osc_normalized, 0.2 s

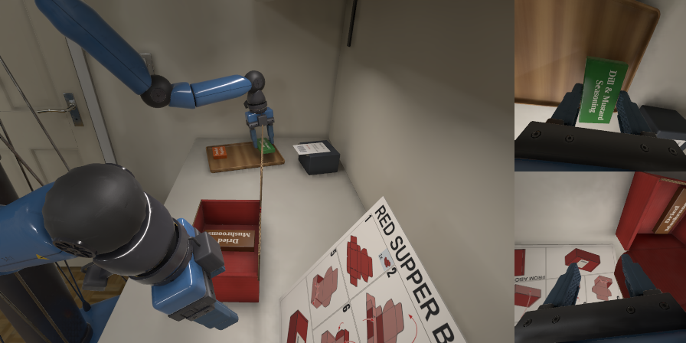R 578 -264 172, 33 32 -89, -40 90 17, 64. L 584 465 68, 15 -2 -99, 92 37 13, 54. Base. Camera 657 -509 518, -9 86 -51, 100 10 -1

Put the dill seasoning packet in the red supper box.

[0.000, 0.000, 0.000, 0.000, 0.000, 0.000, -0.37, -0.125, -0.209, 0.117, -0.010, 0.002, 0.092, -0.11, 0.000, 0.000, 0.000]
